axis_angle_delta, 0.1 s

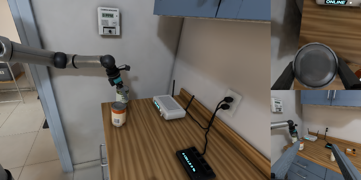R 388 -95 365, 33 94 -7, 94 -33 0, 80. L 363 600 93, 22 32 -92, 82 -57 0, 73. Camera 735 12 516, -39 78 -48, 87 48 7

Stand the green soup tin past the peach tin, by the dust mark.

right position: 0.0 0.0 0.0
left position: 0.3 -0.1 0.3; rotation: -0.01 0.01 -1.00 0.2; gripper: 6.3
